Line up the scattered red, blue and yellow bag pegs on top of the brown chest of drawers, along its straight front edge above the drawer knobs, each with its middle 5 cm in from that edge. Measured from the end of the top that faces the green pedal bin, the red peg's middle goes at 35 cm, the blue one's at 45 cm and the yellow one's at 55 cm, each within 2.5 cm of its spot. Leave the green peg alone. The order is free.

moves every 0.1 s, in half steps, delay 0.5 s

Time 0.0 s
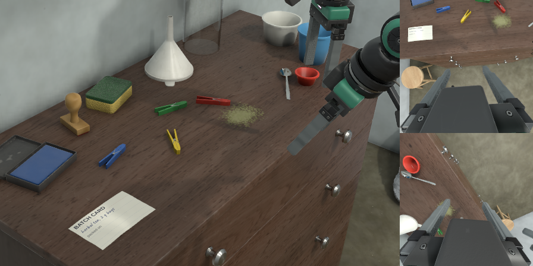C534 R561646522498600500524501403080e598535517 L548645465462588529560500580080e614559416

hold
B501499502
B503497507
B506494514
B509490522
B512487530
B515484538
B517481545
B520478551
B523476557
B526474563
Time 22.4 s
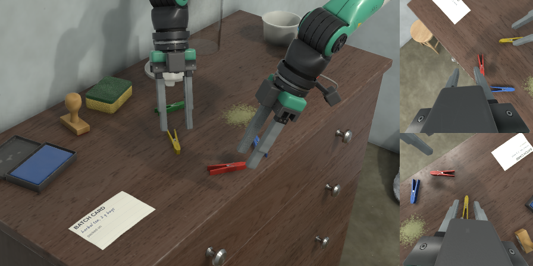C534 R495670505510591459403500478036e507582579 L526665478459590488472500596036e591580522

R500542493
R501532497
R500522500
hold
hold
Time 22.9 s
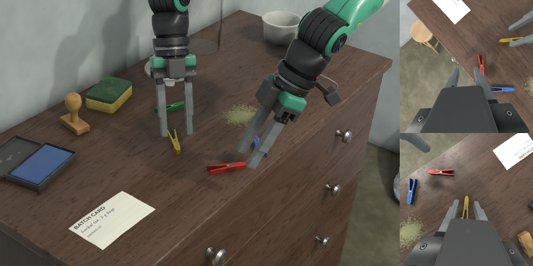C534 R496673504510591460403500478036e506581577 L526665478459590488472500596036e591580522

hold
R500500500500500500473
hold
hold
hold
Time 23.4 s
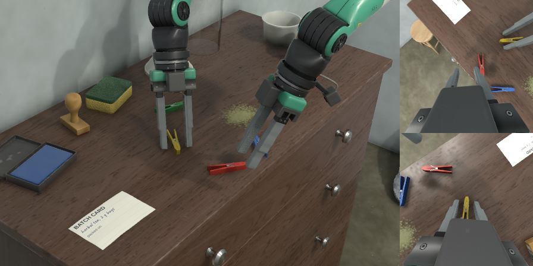C534 R496679504509591460403500478036e504581571 L526665478459590488472500596036e591580522

hold
hold
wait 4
R503484501
R508470502500498500500
R530454510500494500500
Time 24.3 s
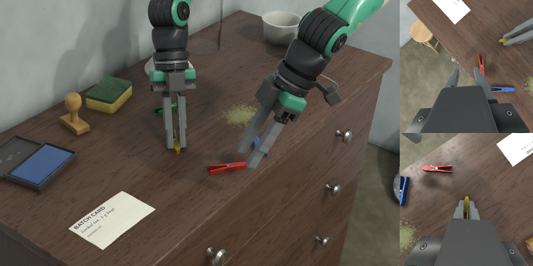C534 R496679504509591460403500478012e504581571 L526665478459590488472500596036e591580522

R557452521500490500500
R591462534500484500500
R617478541500480500500
R631492546500476500500
R637498548499476498500
R638500549499474498500
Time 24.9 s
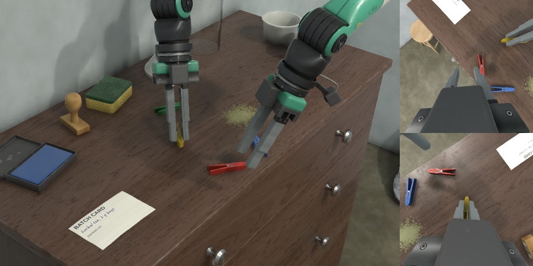C534 R498674505510591460403500476011e506581575 L526665478459590488472500596036e591580522

R639500551499474498500
R641504550499474498500
R635510549501476497500
R613526539501480497500
R584542531501486497500
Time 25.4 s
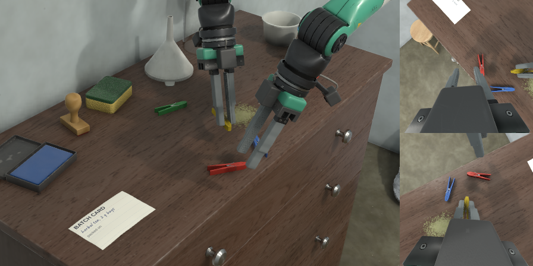C534 R522670513515591462407499462011e507581588 L526665478459590488472500596036e591580522

R549546519501490497500
R525538510
R509524504
R503514501502500499525
R501506502500500500500
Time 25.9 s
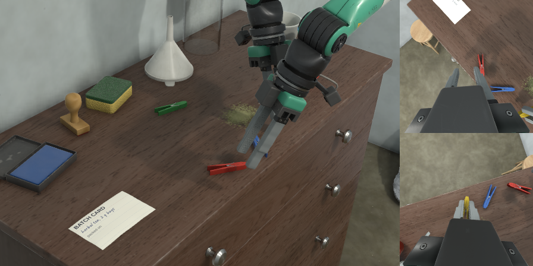C534 R548672523521591464415499448012e503581585 L526665478459590488472500596036e591580522

R500502500
hold
hold
hold
R500484500499500498500
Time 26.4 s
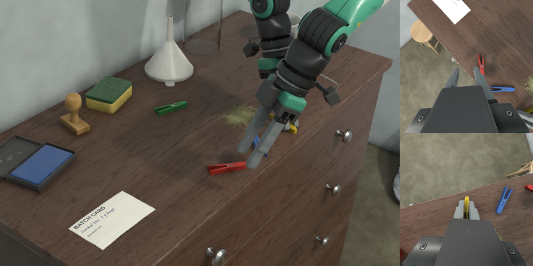C534 R552679525523591465416500446017e507582580 L526665478459590488472500596036e591580522

R500466500
R500440500495500496500
R502418499495500496500
R504396495492500495500
R505384492492500495500
R509396488490500495500
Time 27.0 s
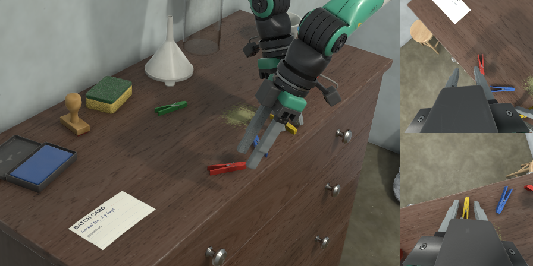C534 R552677525523591465416500445036e506582581 L526665478459590488472500596036e591580522

R511420487489500493500
R510454489
R506478494
R502492496497500499500
hold
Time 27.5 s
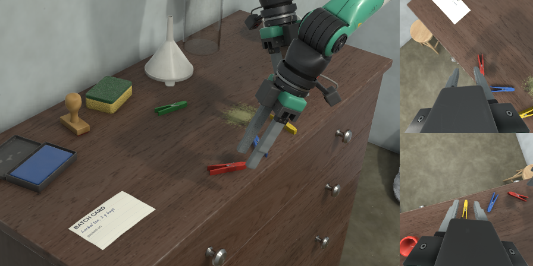C534 R553659524526588461416500445036e499581588 L526665478459590488472500596036e591580522

R500500500
hold
hold
hold
hold
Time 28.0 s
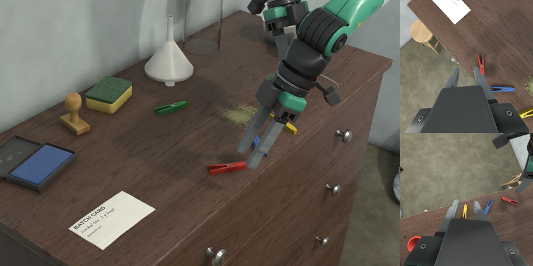C534 R554651522528586457416500445036e497580591 L526665478459590488472500596036e591580522

hold
hold
hold
hold
hold
